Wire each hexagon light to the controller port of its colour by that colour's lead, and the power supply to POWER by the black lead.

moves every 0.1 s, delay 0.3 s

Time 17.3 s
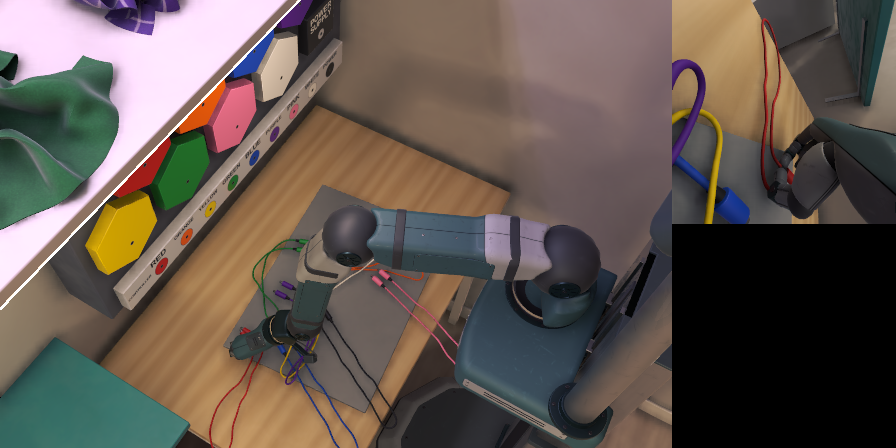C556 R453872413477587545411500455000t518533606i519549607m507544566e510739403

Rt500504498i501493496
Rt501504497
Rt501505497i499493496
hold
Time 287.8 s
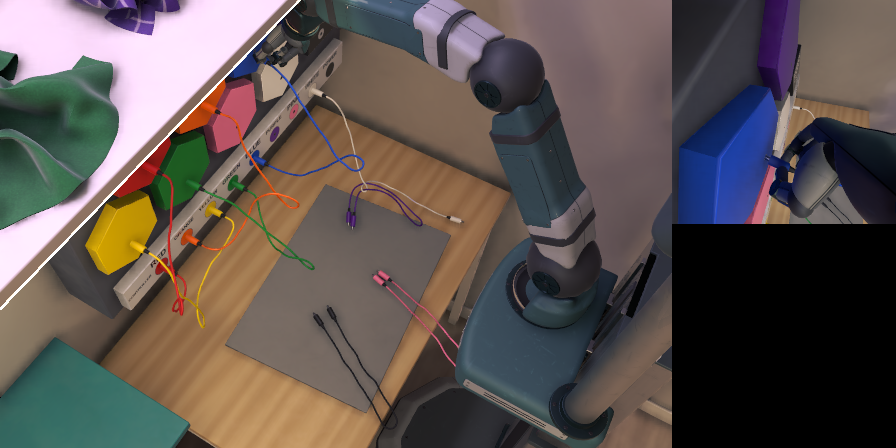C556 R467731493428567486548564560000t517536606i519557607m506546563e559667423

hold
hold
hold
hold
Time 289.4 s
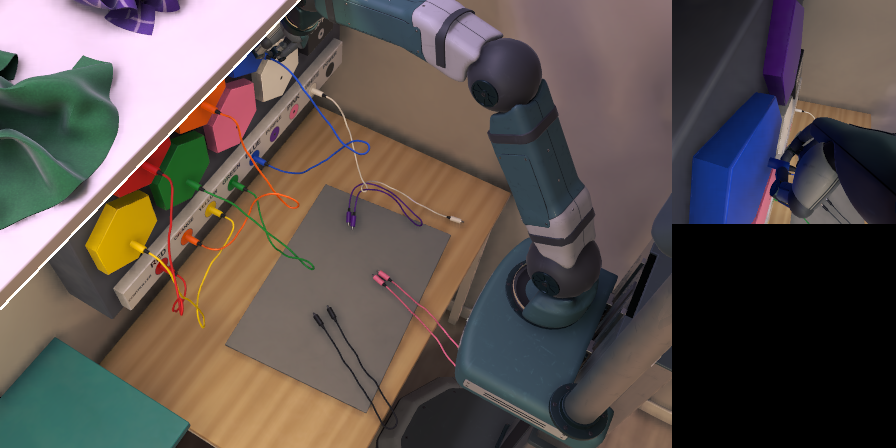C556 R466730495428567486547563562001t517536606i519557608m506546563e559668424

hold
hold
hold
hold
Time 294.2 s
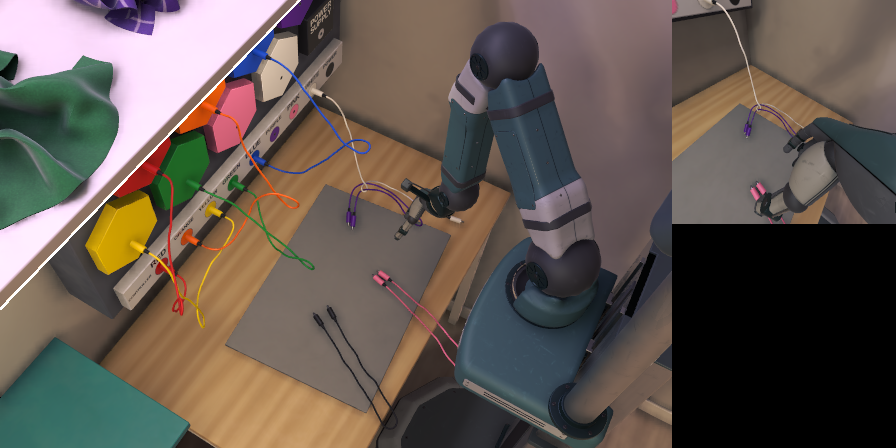C556 R542824464450585482528536589048t516503625i515590625m506543574e564678445

R511554499524497505500
R506544499522499507500
R503532499519500508500
R501518500512500506500
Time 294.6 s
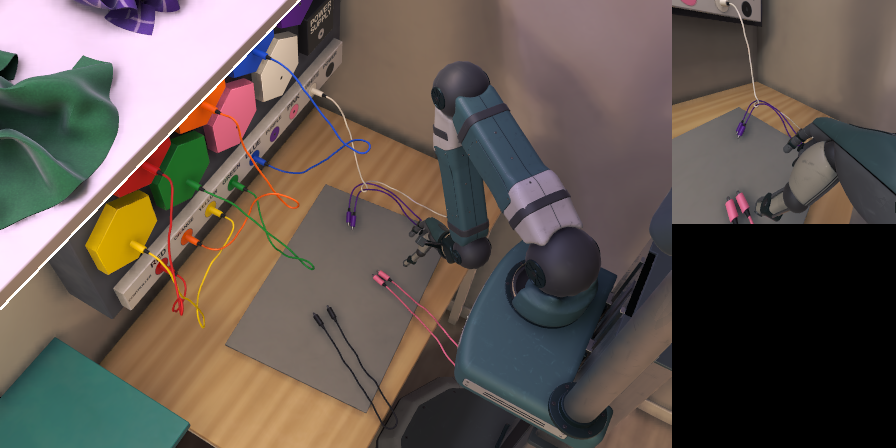C556 R548848464446584505518506598048t516503625i515590625m506543574e556719467

hold
hold
hold
R491501502500498500500
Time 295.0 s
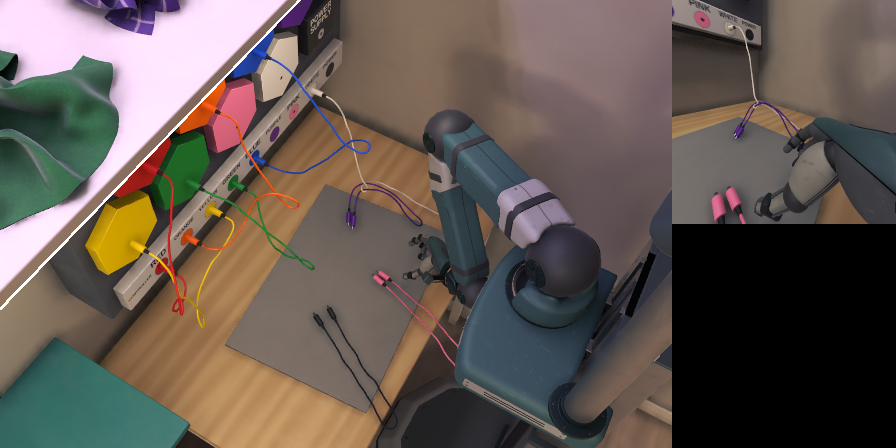C556 R549859465439576522518487597048t516503625i515590625m506543574e557751469

R481502503500495500500
R475502504500494500500
R474502504500494500500
R478505504500495500500
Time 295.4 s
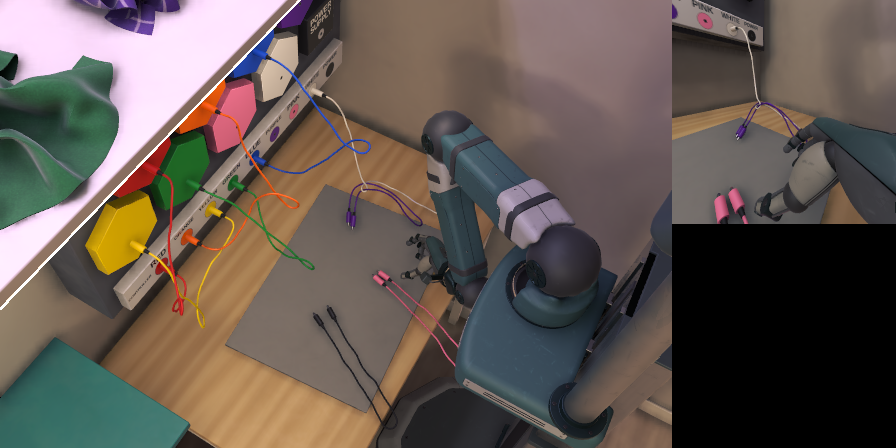C556 R546860465438576521516486598048t516503625i515590625m506543574e556751468

R484508503500496500500
R491510501
R497510500
R500510499
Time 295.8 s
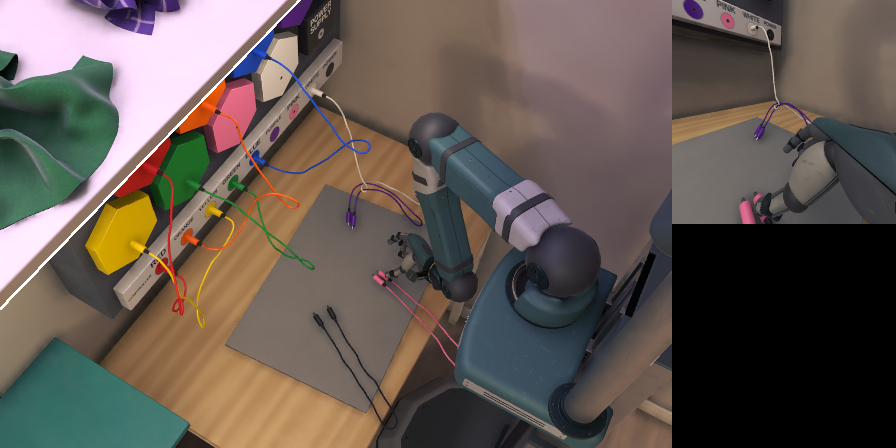C556 R536861467437576516508486599048t516503625i515590625m506543574e549749465

R500508500
R500505499
R498502498500499499500t498500499
R493500495500497500500t499500499
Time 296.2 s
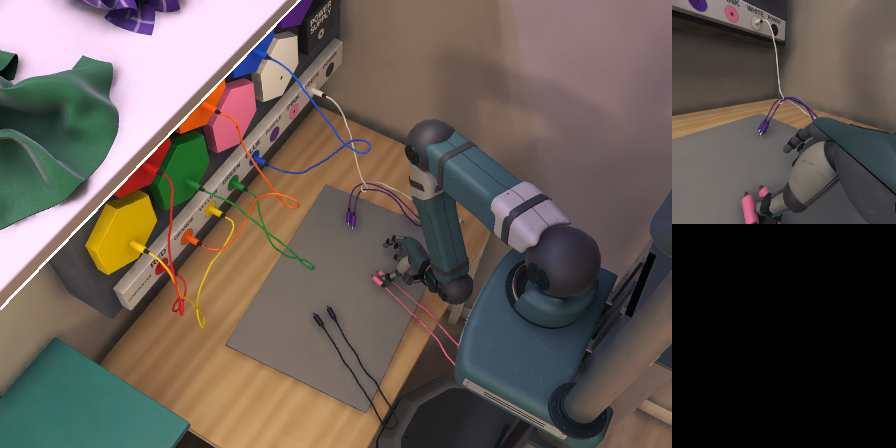C556 R535866467436576515506486599048t516503625i515590625m506543574e548752463

R489500491500496500500
R487500489500495500500
R488500489500495500500t500501499i500497496
R493500492499497500500t501508493i501488482
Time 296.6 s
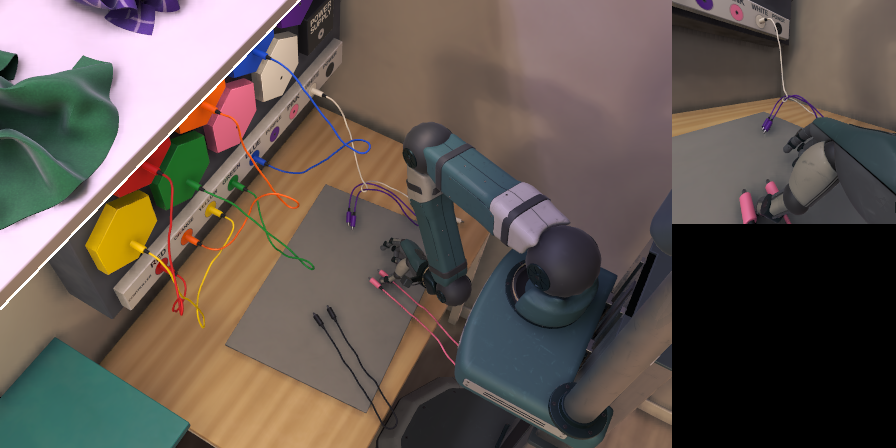C556 R533866465436576513503486599048t515504624i515590625m506543574e546753462

R500501496497500500500t501512484
R503501498496502500500t500510484i501491487
R504502498496502500500t500509489i501491497
R504503497496502500500t501510496i501495500
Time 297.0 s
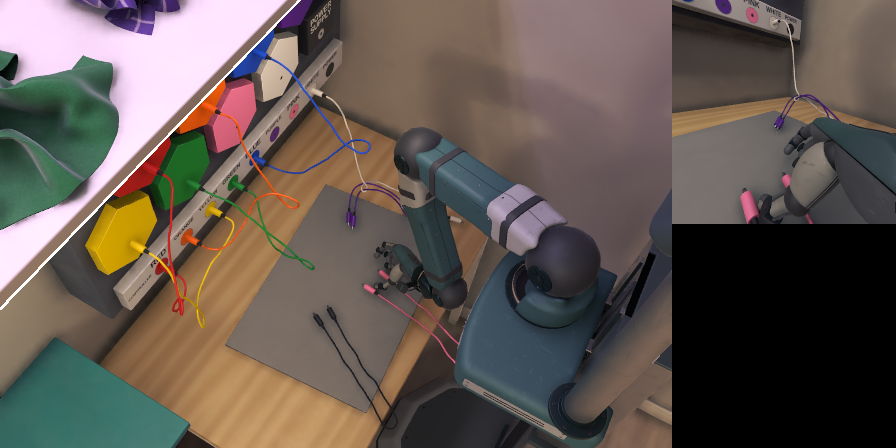C556 R529867461436576509498487599038t516509621i515580615m506543574e542753459

R504503497496502500500t501507498i500495500
R504503498496502500500t501503499i501496500
R503503498496502500500
R503504498496502500500i500498500
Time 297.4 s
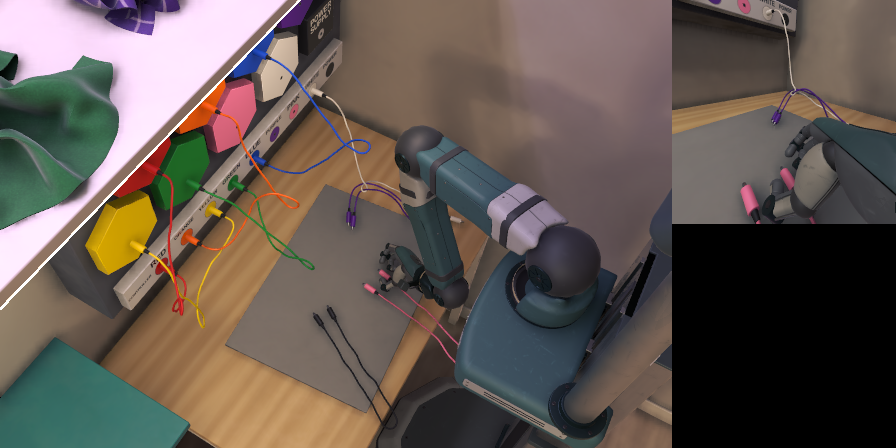C556 R531868460436576506501493600021t516522607i517572608m506543574e542753460

R503504498497502500500t500501500
R503504499t500503499i501496498m500500499
R501504500t500502500i500501500m500501500
R500504500t500504499i501496499m500500499
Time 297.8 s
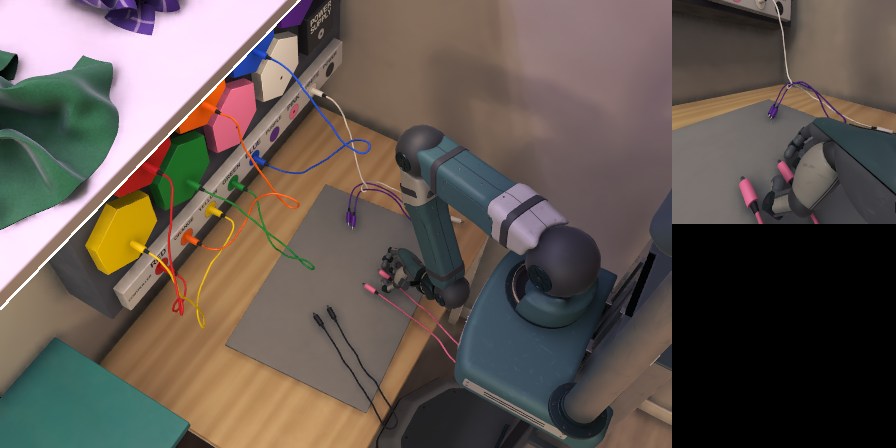C556 R532869459436577504505499600017t517523606i517568608m506543574e543752460

R500504500t500500501i499502501m500500501
R500505500
R500505500t500499501
hold
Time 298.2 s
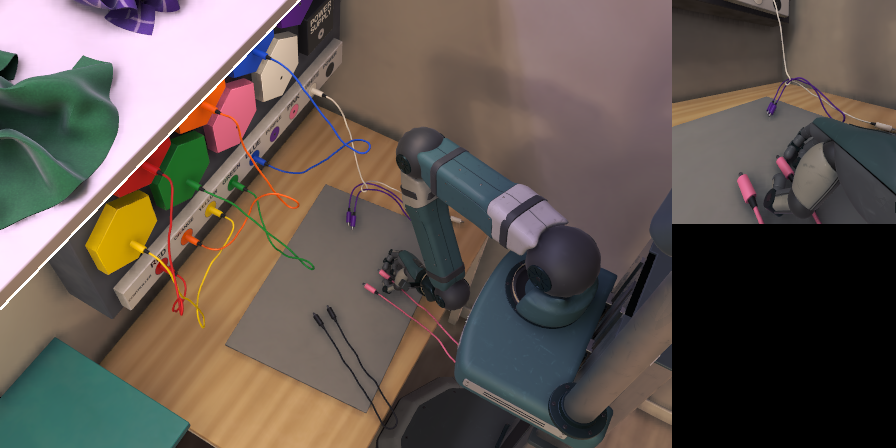C556 R533871459436577504505500600014t517526606i518567607m506544574e543754460

hold
hold
hold
Rt500501500i500499500
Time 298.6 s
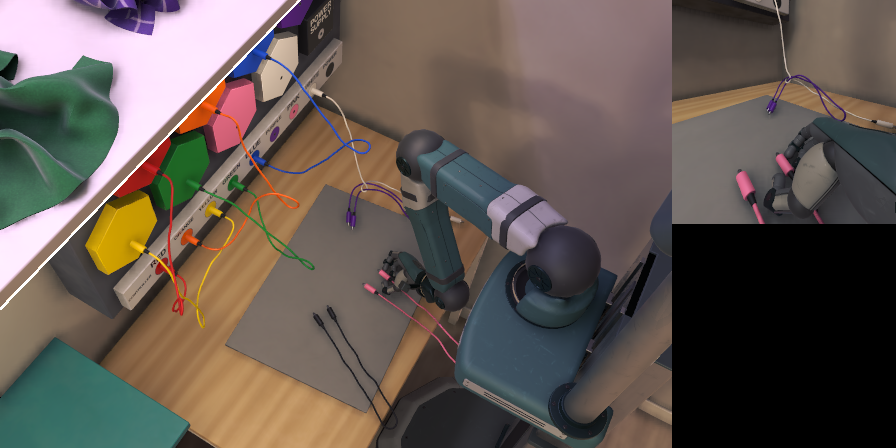C556 R533872459436577504505500600014t517526606i517568608m506543575e543755460

Rt500505500i500495500
hold
Ri501495500
Ri501495500
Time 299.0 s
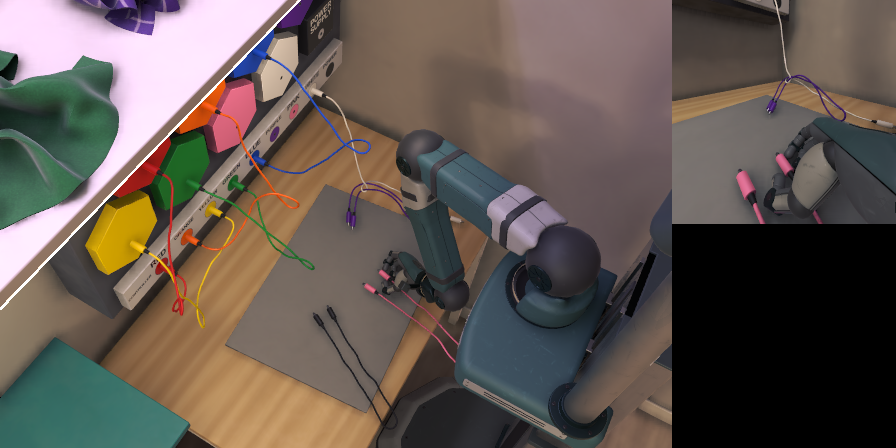C556 R533872459436577504505500600014t517526606i517568608m506543575e543755460

Ri501495500
Rt499497500i500495500
Ri500495500
Ri500495500
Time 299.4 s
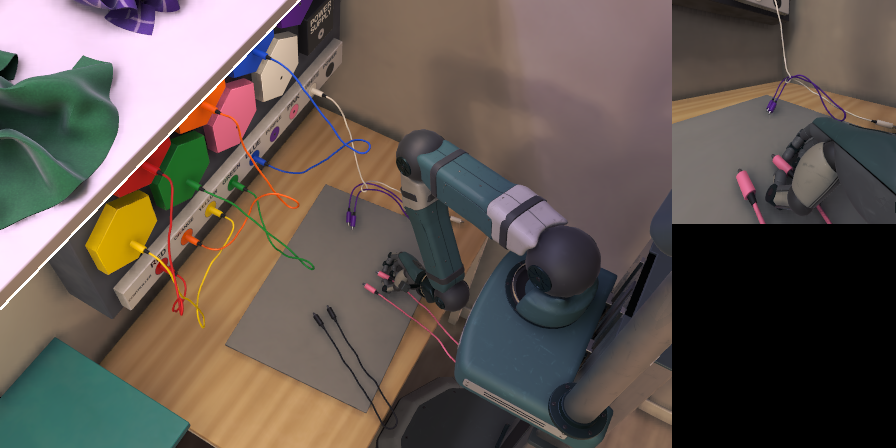C556 R533872459436577504505500600007t518531606i518562608m506543575e543755460

Rt500498500i501495500
hold
Rt500503499i500498498m500500499
Rt501507498i501496497m500500497
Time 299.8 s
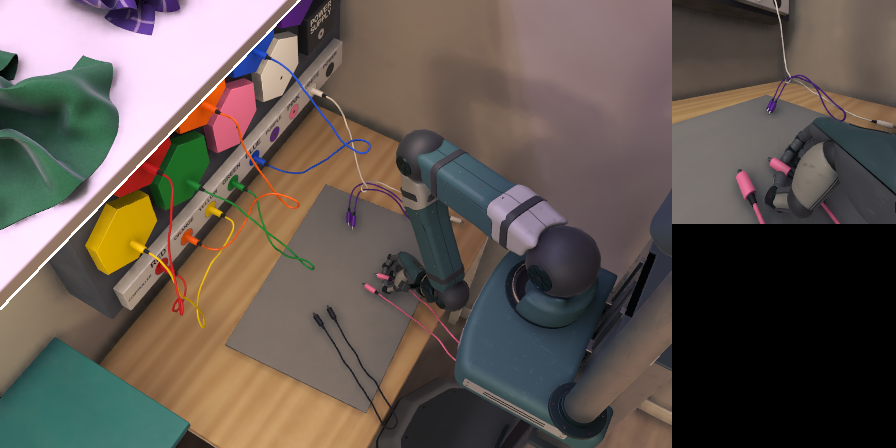C556 R533872459436577504505500600006t517528606i518556608m506543575e543755460

Rt500506499i500498498
Ri500497499m500500497
Rm500500497
Ri501495498m500500497
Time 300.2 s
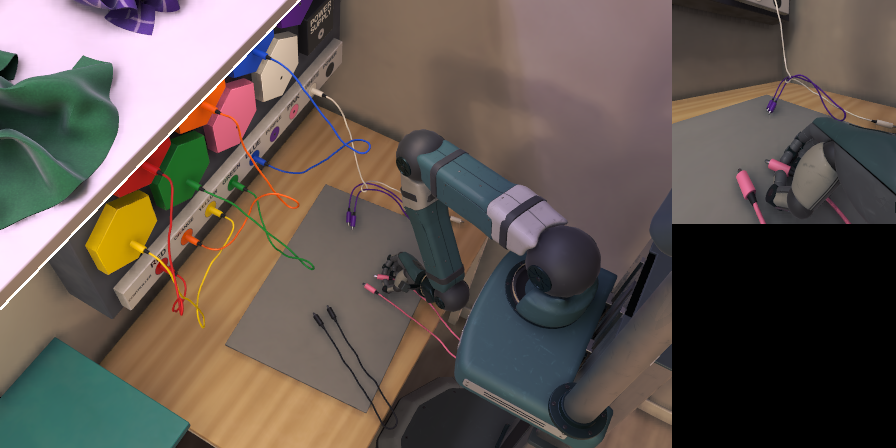C556 R533873459436577504505500600003t518531606i519555608m506543573e543755460

Rm500500497
Rm500500497
Rm500500497
R500497500t500504498i501493496m500500497
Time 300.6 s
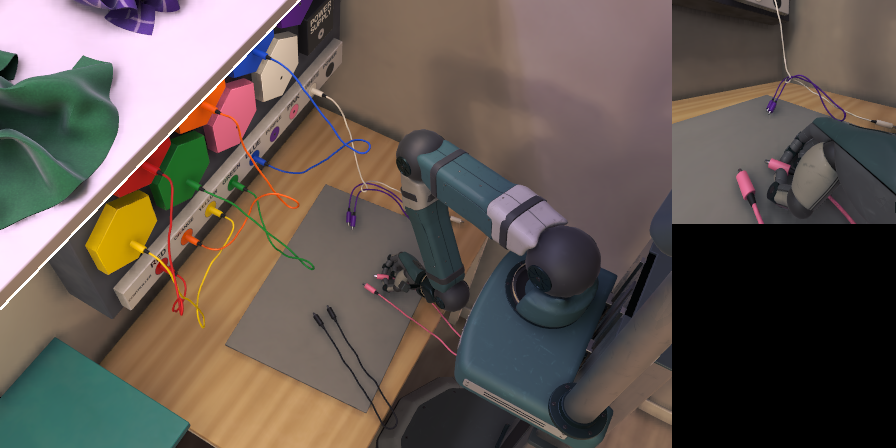C556 R533872459436577504505500600002t518532606i519555608m506543569e543755460

R500492500t501506497i502491494m500500497
R500481500m500501498
R500468500t500507497i502488494m500501498
R500459502498502501500t500507496
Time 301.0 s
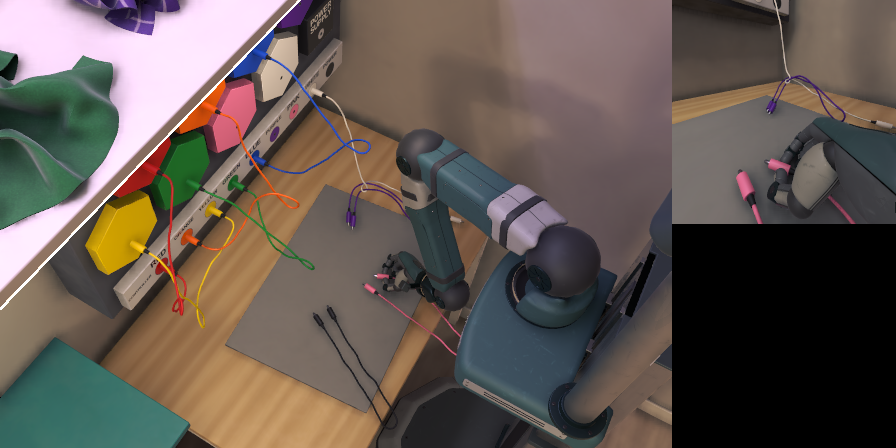C556 R533872459436577504505500600002t518533606i519555608m506543566e543755460

R499454506496503501500t501508496i501487493m500501499
R499452513493507501500t502510494i500486490
R499451521488511502500t502509495i500487491m500501499
R499451525485514503500t502507496i503489493m500500499
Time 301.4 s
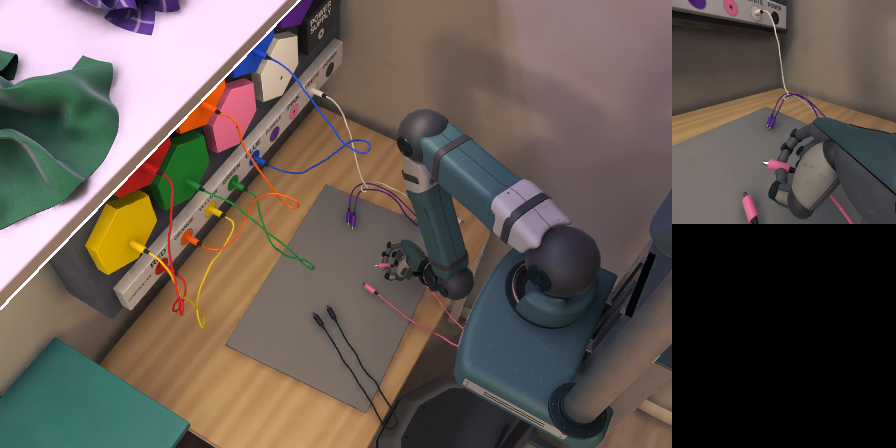C556 R533857459436576503507502600001t517533607i522555610m506544563e543743461

R499452527484515503500t502509494i503487491
R499452528484516503500t502511493i504485490
R500452529484516502500t502513492i504484488
R500452529485516502500t501515491i504482487
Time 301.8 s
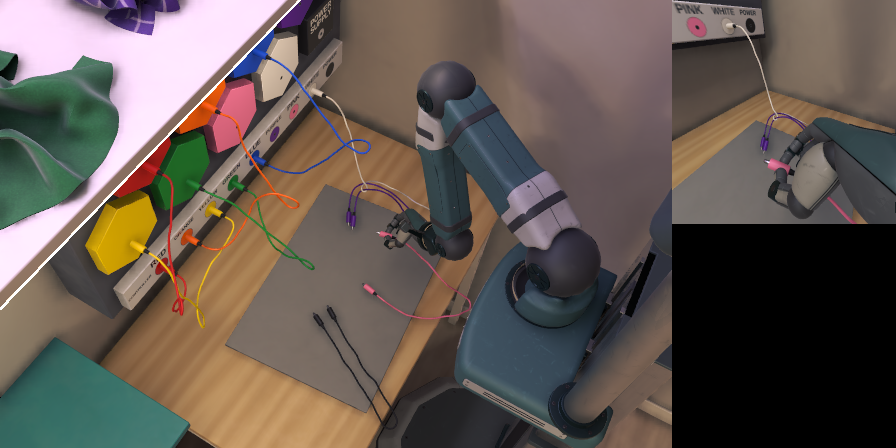C556 R532836468434575501523520595001t518533607i518555609m506545562e549712460

R500452529485516502500t502517490i505481485
R495454530486515501500t502518489i505480484
R488458532487513500500
R478468534489509500500
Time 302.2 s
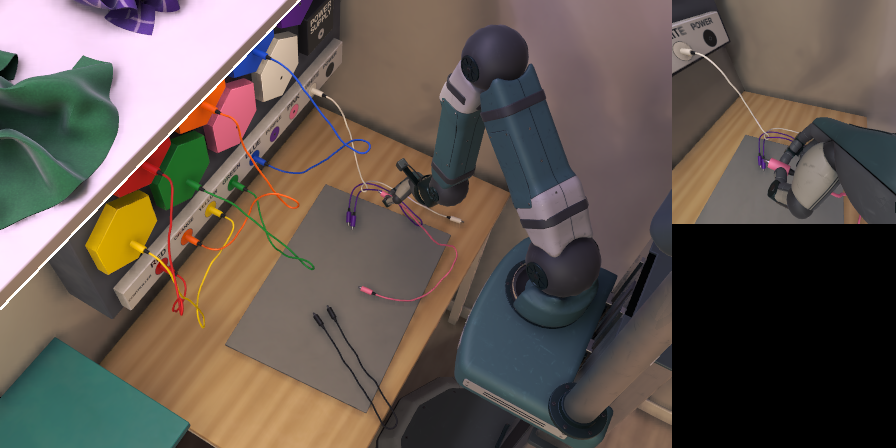C556 R532818479431572500542539582001t518534607i519555609m507545562e561683448

R467479534492504500500
R459490533495500499500
R456498530498497500500
R455502528500495500500
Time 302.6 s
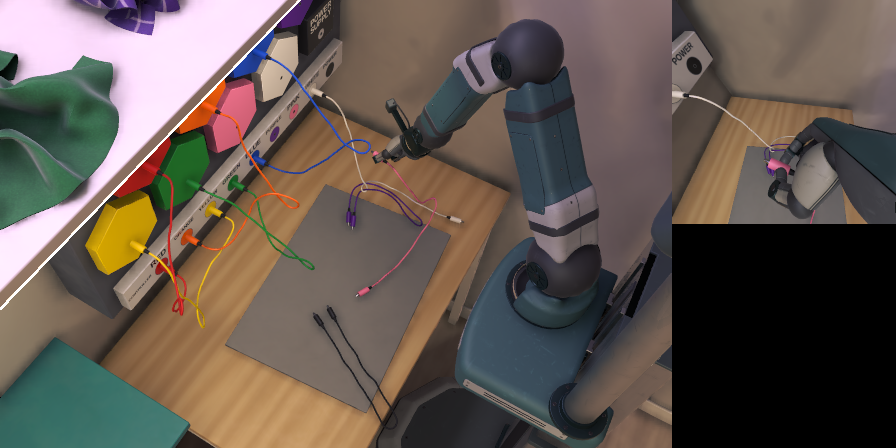C556 R526800493430572500555554564001t518534607i519555609m507545562e569670436

R454503527501495500500
R454504526500496500500
R455504526500496500500
R461503523501497500500
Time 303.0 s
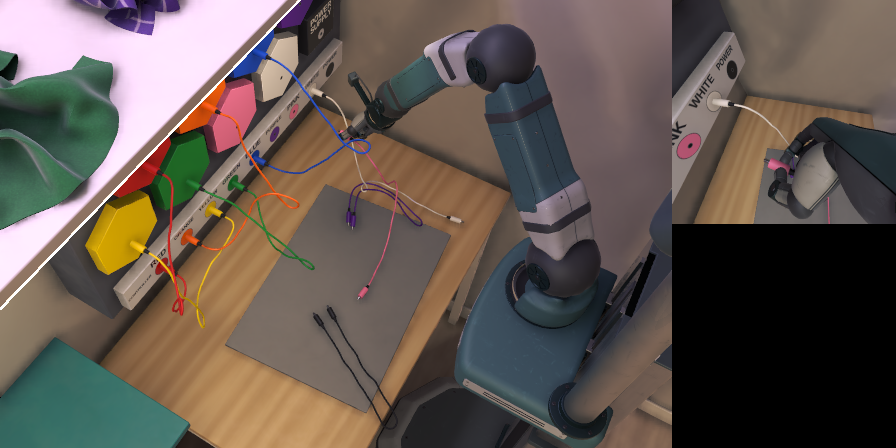C556 R506798507431572494553556564001t518534607i519555609m507545562e562677441

R470502517501498501500
R482501510
R492501504
Rt502515491i505481486
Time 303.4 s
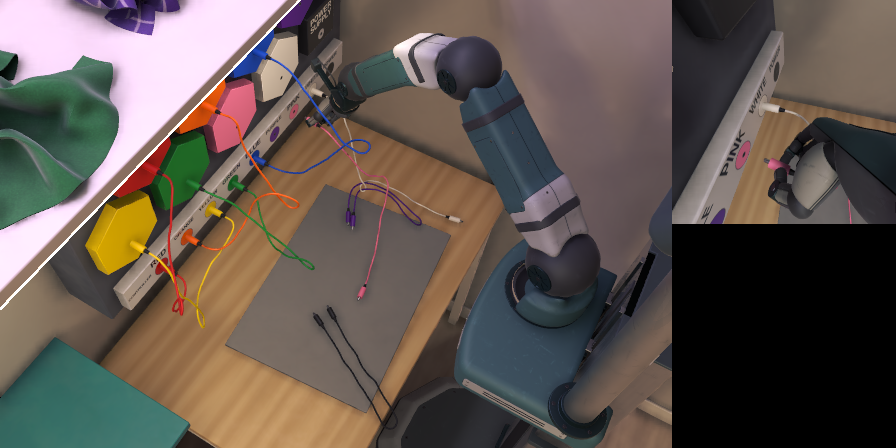C556 R488799517431572490550556566001t518534607i519555609m507545562e553688447

Rt501511493i503485489
Rt501507496i503488493m500500499
hold
Rm500501500
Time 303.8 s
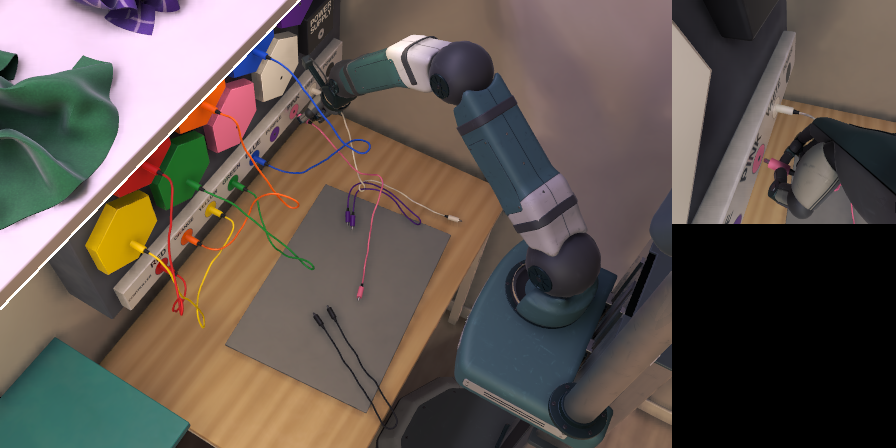C556 R484800519431572490549556567001t518534607i519555609m507545562e550691449

Rm500500501
R500499500501498500500
R500498501504496500500
R500498502505494500500
R500498502506494500500
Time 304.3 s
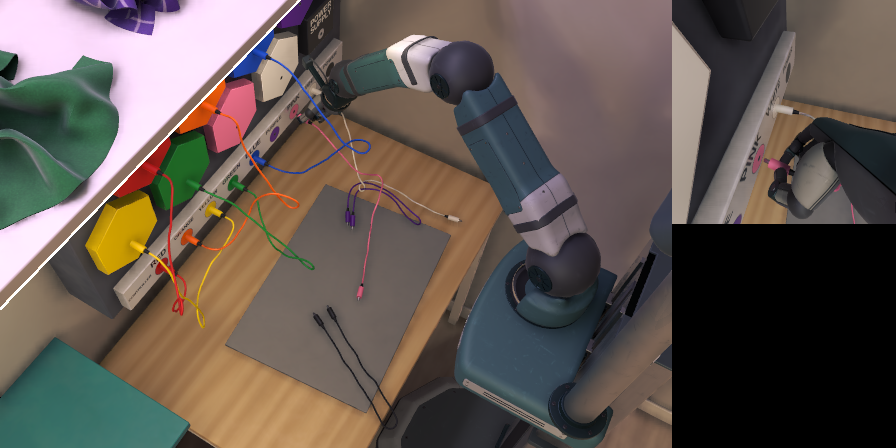C556 R484800519431572490549556567001t518534607i518555609m507546562e550691449

R499498502505496501500
hold
hold
hold
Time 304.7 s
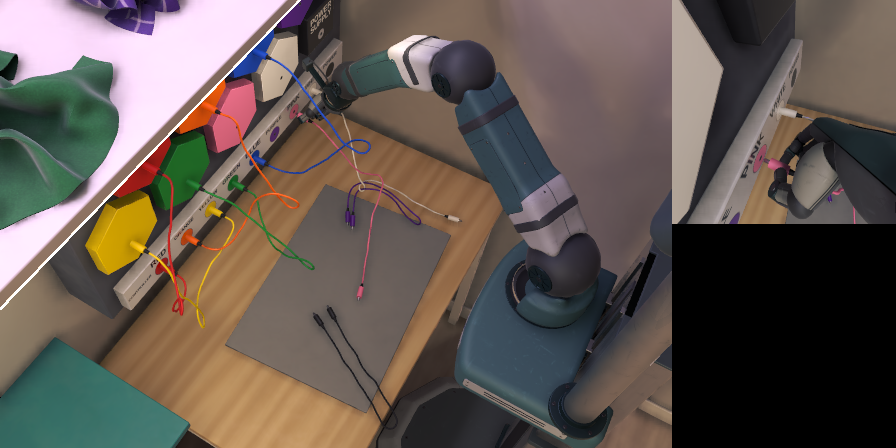C556 R484799520432572490543552574001t518534607i518555609m507545562e551691448

R499500500
R498500501500499500500
R497500501
R497500501
R497500501
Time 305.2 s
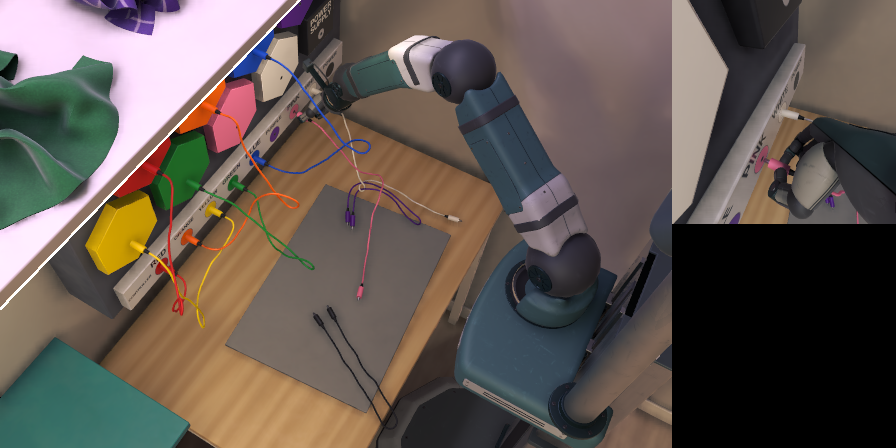C556 R484799520431572491542550576001t518534607i518555609m507545562e551691448

R497500501
R498500502i503487491
R498501503t501510495i503486490
R498500502t501512493i504484488
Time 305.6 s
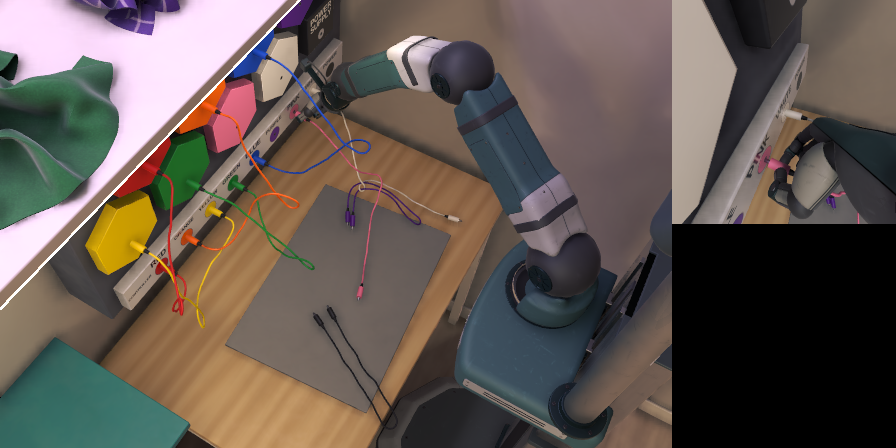C556 R483799520431572490542550576001t518534607i518555609m507545562e551691448

R498499501t502514492i504482487
R498498502t502515491i504481486
R497498502500500500500t502517490i505479484
hold
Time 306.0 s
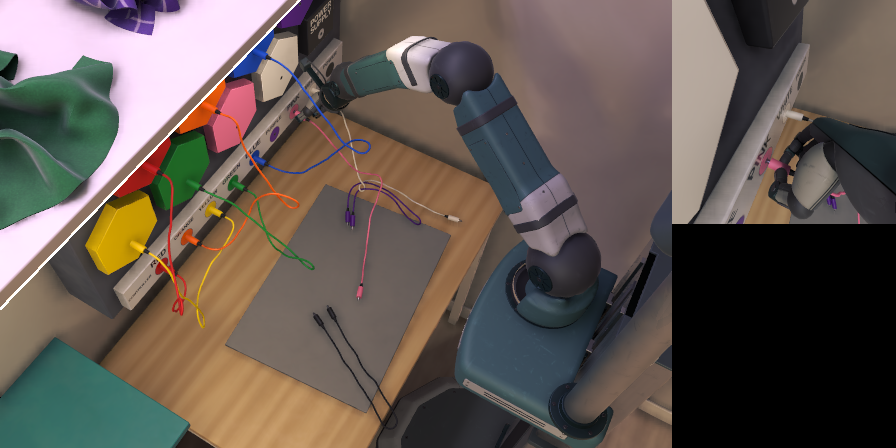C556 R482799521431572490542550576001t517534607i519555609m507545562e550692449

hold
Ri505480484
hold
hold
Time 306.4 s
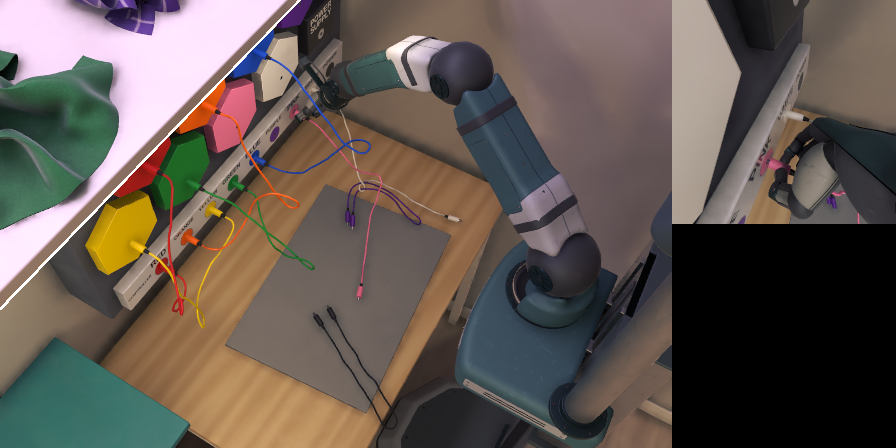C556 R482799521431572490542550576001t517534607i519555609m507545562e550692449

R496498502500500500500
R495498503499501500500
R494499504
R494499504499501500500
R495499503
hold
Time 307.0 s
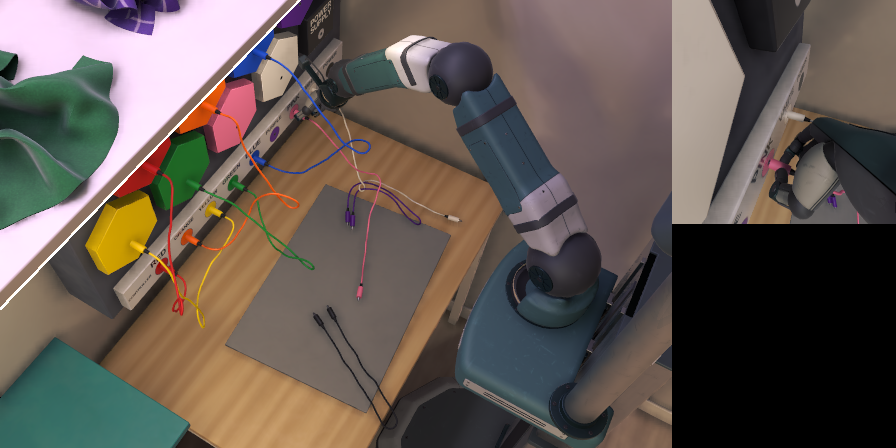C556 R481799522431572490543551574001t517534607i519555609m507545562e550692449

R496499502
hold
hold
R498499501
R500499500t503513493i504484489
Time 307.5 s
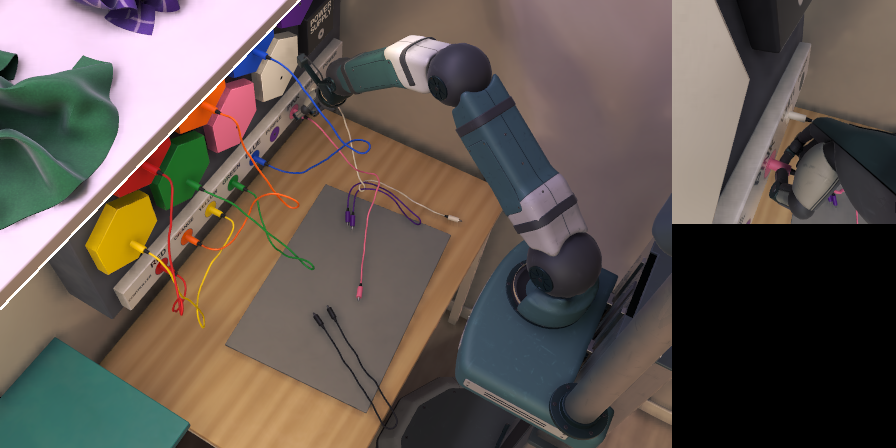C556 R481799522431572490543552574001t516534606i519555609m507545562e550693449

Rt501505498i501494497
Rt500499500i500501500
Rt500497500i500503500
Rt499494500i499505500
Rt500489501i499512498m500499505
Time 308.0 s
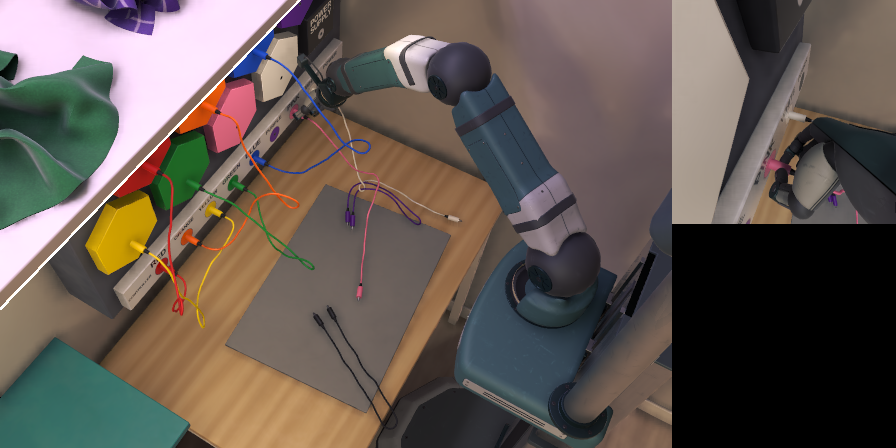C556 R481798522431572490543552574001t517534607i518556609m507545562e550693449

Rt500493501m500498507
Rt501499500i499506499m500498508
Rt501503499m500500506
Ri500499500m500500505
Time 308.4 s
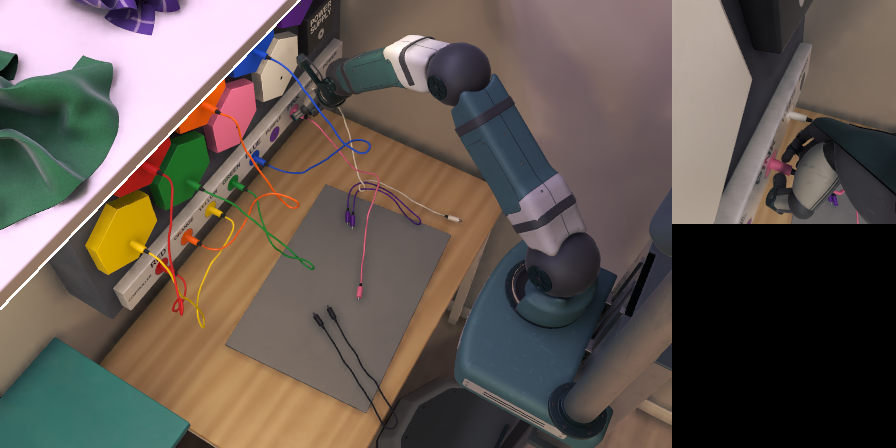C556 R481798522431572490543552574014t516525607i518564608m507544565e550693449

R501500500t500499500i500501500
R503498500t500499500
R505494501t499495500i499505500
R509490501501500500500
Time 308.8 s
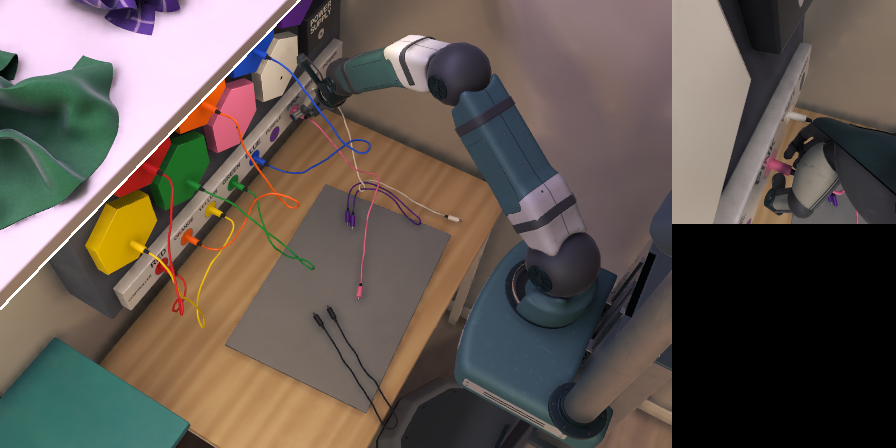C556 R481798522431572490543552574013t517527606i517568608m507543573e550693449

R514488500t499494500i499505500
R520491494500502500500t499489504i499510504
R527496487499504500500
R538499478499505500500i499506503
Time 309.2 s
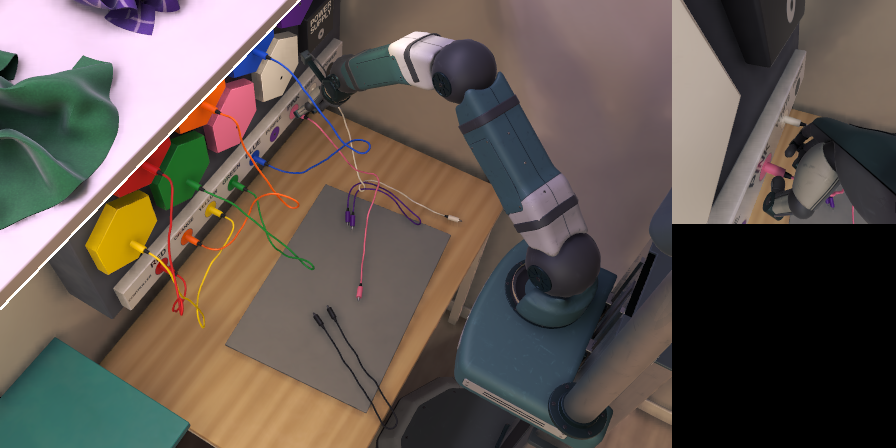C556 R483796522431572491543551574019t516523607i517572608m506543574e551691448

R549500471500505500500
R555500467500505500500
R557501466500505500500
R555504464500503499500
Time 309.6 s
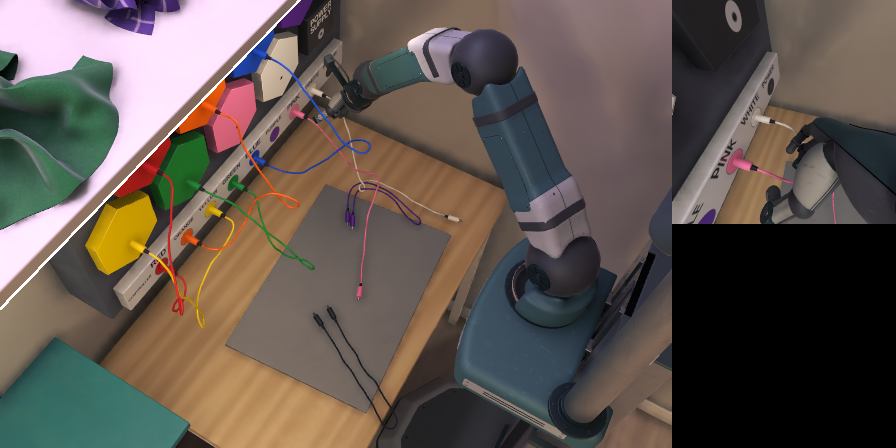C556 R498794515431572494547552571034t516513610i515581612m506543574e557682445

R551509463502499497500
R538518463504491494500
R523527465506483492500
R508533469508476490500
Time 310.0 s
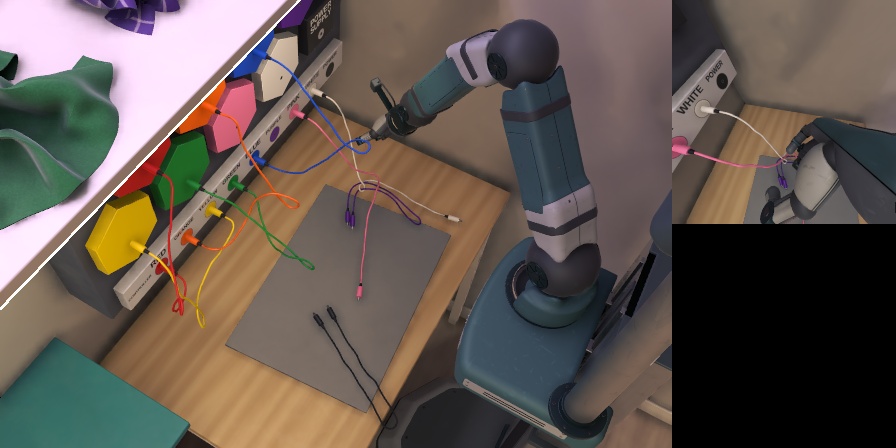C556 R521795501431572499552550569035t516512611i515581612m506543574e568671437

R498535473509472489500
R493535475509471488500
R491535475510470489500t500506496i501494496
R491535474510470489500t502512496i502488496
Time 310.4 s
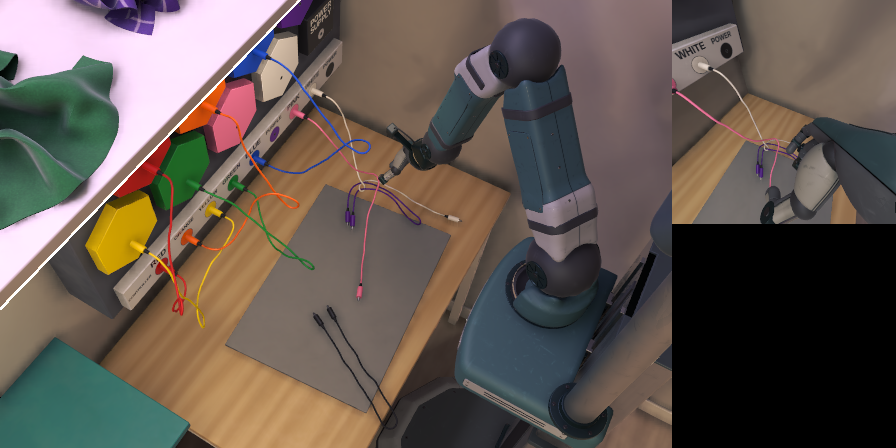C556 R530807486442581490535536586035t516512610i515581612m506543574e569672438

R491535474510470489500
R491535474511469489500t501510499
R491535474512469489500t500505499i500497499
R491535473512469490500t500500499i501495498m500500499
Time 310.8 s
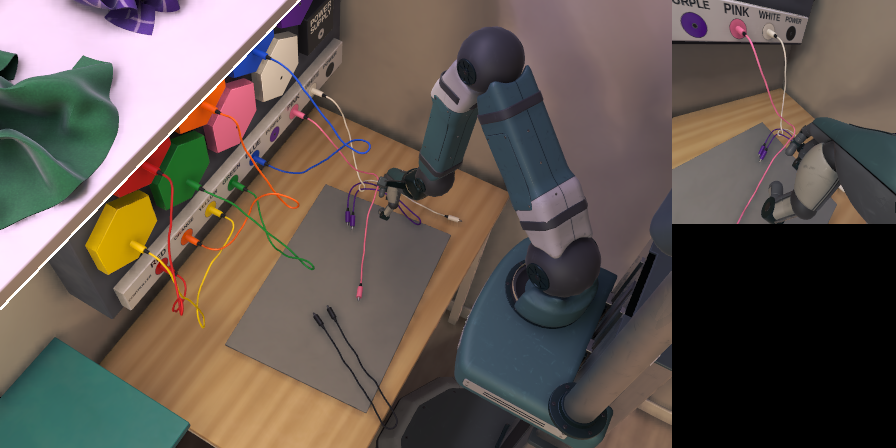C556 R528822475464591481498519598023t516520607i516573608m506543574e559681445

R490535473512469490500t500497500i500497500m500500501
R490535473513468490500t500501500
R491535474513469490500t500503500i500500501
R492538477512472491500t500507498i501493497m500501499
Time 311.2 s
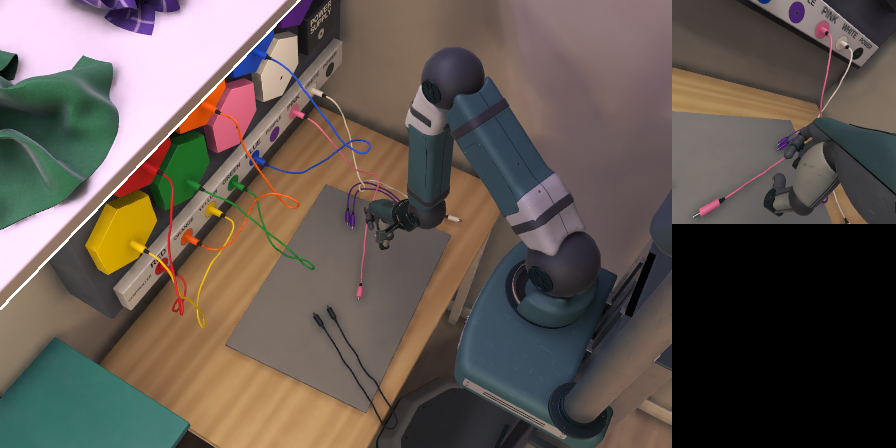C556 R526838464487598487455506589014t517525606i517567607m507543573e548695449

R493540481510477493500t500502500i500499500m500501500
R496536488506487497500i500501500
R498528495
R499516499
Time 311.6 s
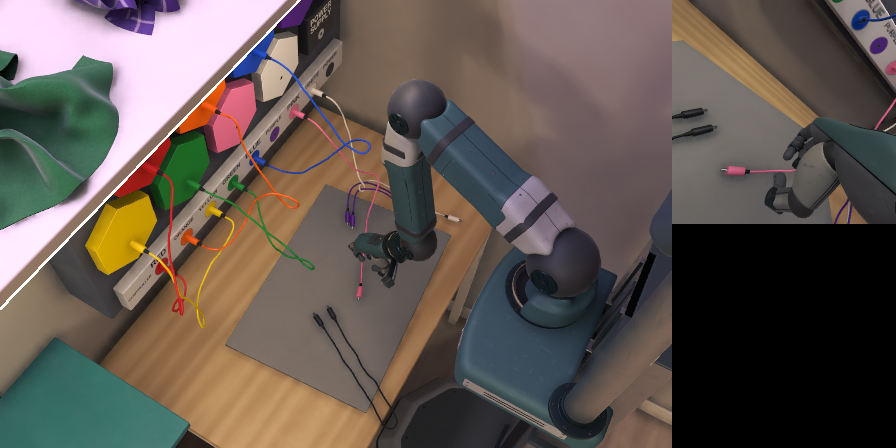C556 R523854455504600504422501563009t517529606i518563606m507543574e535712449

hold
R500500499
hold
R499501499500499500500
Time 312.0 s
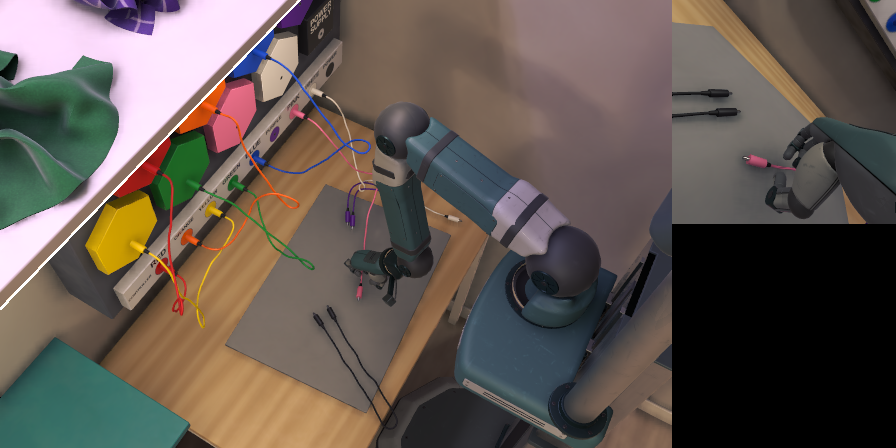C556 R522864453505600507418500557011t517528606i518566607m507544574e531725448

R495506495500497500500
R491511490500496500500
R492514492500497500500
R496515496
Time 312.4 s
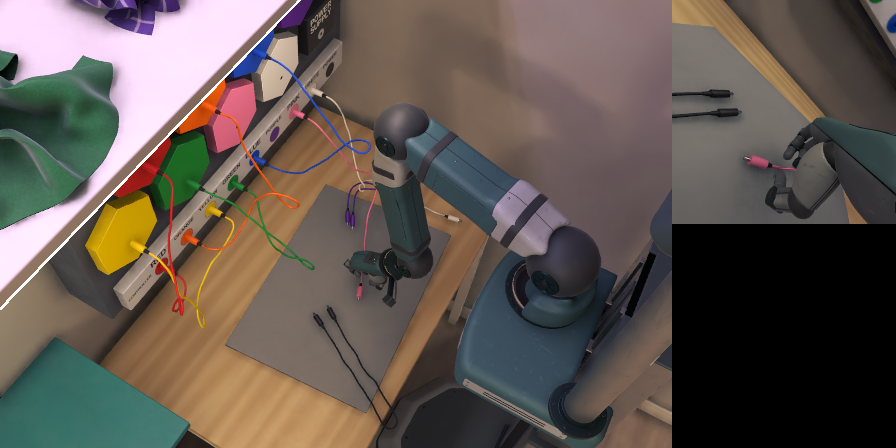C556 R522865452505600508417500556012t517528606i518566607m507544574e531726448

R499513499
R500510499
R500505499500500500500
hold
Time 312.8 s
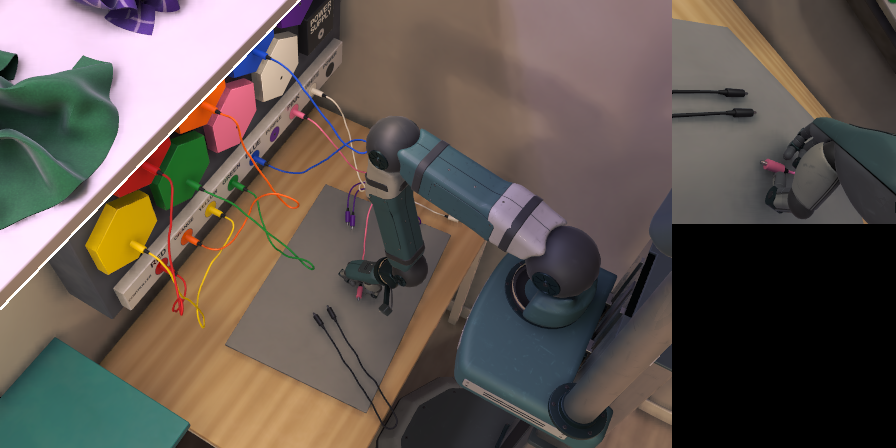C556 R519870450504600508415500553012t517528606i518566607m507544574e528731446

R500500500
hold
Rt501505500i501496500
hold
Ri500496501
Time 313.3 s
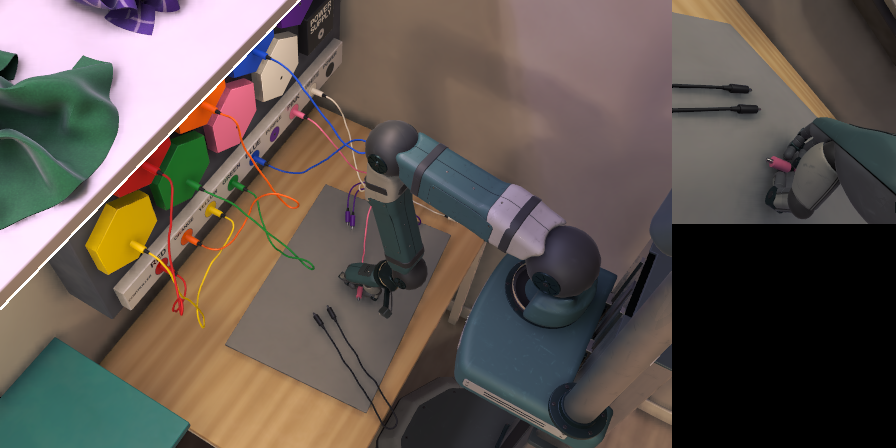C556 R519873449504600508415500553012t517528606i518566607m507544574e527734446

Ri500496501
Ri500495500
Rt500501500i501495500
Rt500499499i500499499
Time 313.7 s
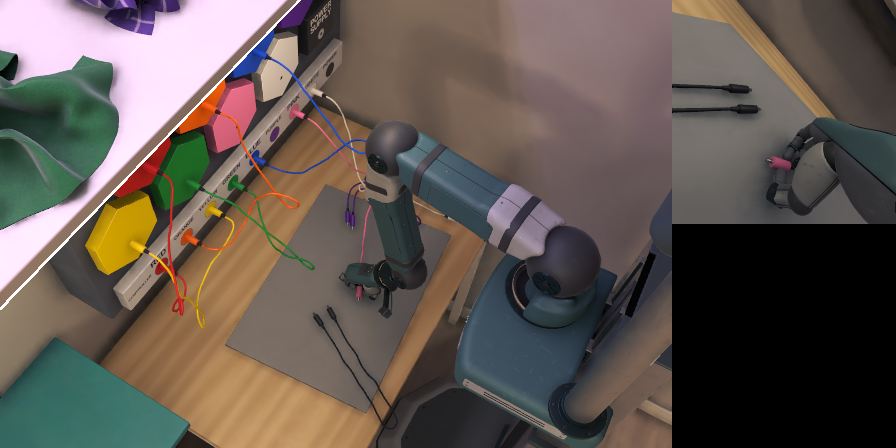C556 R519873449504600508415500553006t518532606i518562608m507544574e527734446

Rt500503498i500497498m500500497
Rt501507496i501494496
Rm500500497
Rt501508497i502493497m500500497
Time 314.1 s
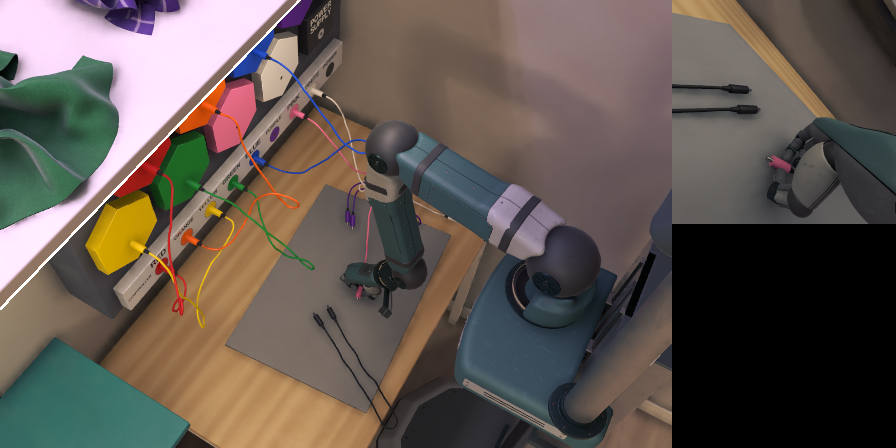C556 R519873449504600508415500553004t518533607i518559608m507544574e527734446

Ri501493497m500500497
Rm500500497
Ri501492497m500500497
Rt500507497m500500497
